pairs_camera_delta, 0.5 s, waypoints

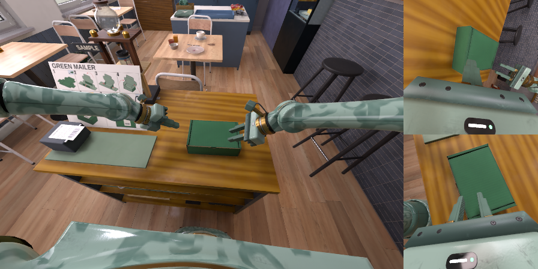R 119 2 525, -62 25 74, 23 -85 47, 30. L -106 -37 545, 68 22 70, 72 -36 -59, 0. Base. Head 6 53. Camera 1346, 0 -61 -80

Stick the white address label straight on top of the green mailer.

R: position x=+23 y=-14 z=-3 rotation rx=-4.3 ry=+2.2 rz=+6.0 | L: position x=+1 y=-2 z=-1 rotation rx=-2.8 ry=+2.0 rz=+0.0 grip=+1
